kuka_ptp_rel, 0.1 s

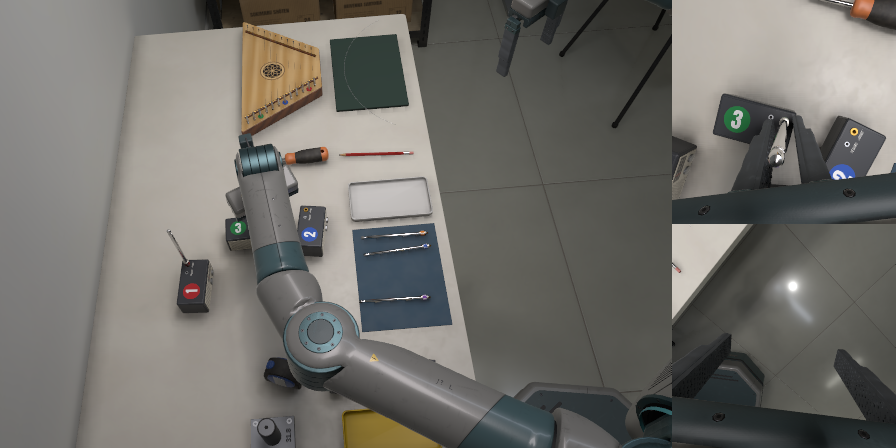R joints 98 39 -82 70 -89 104 -148, 722 -334 212, 0 0 -100, 0 -100 0, 128. L joints 90 29 -93 55 88 -74 -163, 842 287 67, 22 -5 -97, -18 -98 1, 22. Torso joints 628. Camera 228 550 1126, 41 -30 -86, -64 -77 -4

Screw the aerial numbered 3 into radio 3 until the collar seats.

L: PTP_REL {A1 0.17, A2 -0.13, A3 -0.31, A4 0.40, A5 -0.62, A6 -0.23, A7 4.17}
